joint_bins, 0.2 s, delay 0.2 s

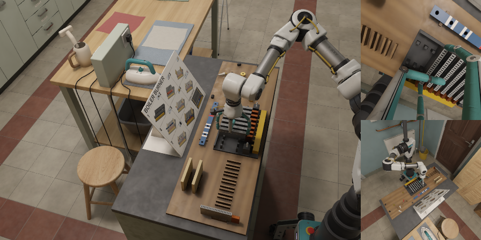R joints 126 46 -121 120 106 -72 162, 530 -180 81, 0 3 -100, -11 -99 -3, 121, tips 0 53 154, 64 35 202, -65 36 201. Torso joints 302. Base. Camera 486 730 1202, 19 -64 -74, -98 -20 -7

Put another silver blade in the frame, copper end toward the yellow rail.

128 128 128 128 128 128 128 154 128 128 128 132 129 128 124 129 128 128 128 128 128
